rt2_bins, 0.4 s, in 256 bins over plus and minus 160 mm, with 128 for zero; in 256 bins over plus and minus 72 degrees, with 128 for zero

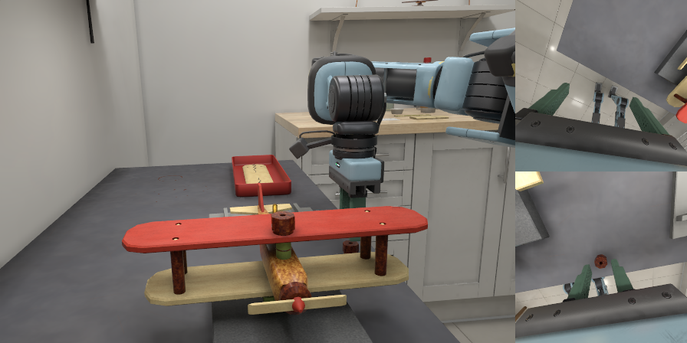R 350 -277 45, 1 0 -100, -26 -96 0, 36. L 444 169 203, 0 0 -100, 0 -100 0, 110. Base. Camera 713 254 288, -35 -91 -22, -93 36 -3

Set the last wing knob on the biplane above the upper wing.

0 128 128 107 129 128 126 171 128 128 128 128 128 128 0 128 128 128
